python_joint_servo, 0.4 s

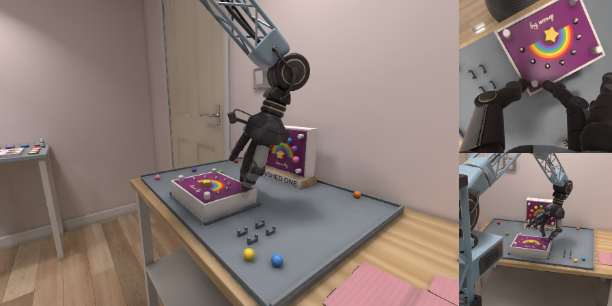R joints 1 62 -10 74 16 65 -89, 779 -64 91, -31 14 -94, 32 95 4, 28, tips 0 -27 176, 30 124 158, 0 24 178, -30 123 158. Torso joints 612. Camera 521 -548 280, 39 90 -22, 92 -40 -1
arm.servo_j([0.025, 1.083, -0.175, 1.296, 0.283, 1.127, -1.551])
arm.gripper.move(0.028)
arm.move_thumb(0.000, -0.027, 0.176)
arm.move_index(0.030, 0.124, 0.158)
arm.move_middle(0.000, 0.024, 0.178)
arm.move_ring(-0.030, 0.123, 0.158)
torso.move(0.612)

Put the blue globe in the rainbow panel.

arm.servo_j([0.042, 1.025, -0.211, 1.368, 0.323, 1.077, -1.534])
arm.gripper.move(0.027)
arm.move_index(0.030, 0.125, 0.157)
arm.move_ring(-0.030, 0.124, 0.158)
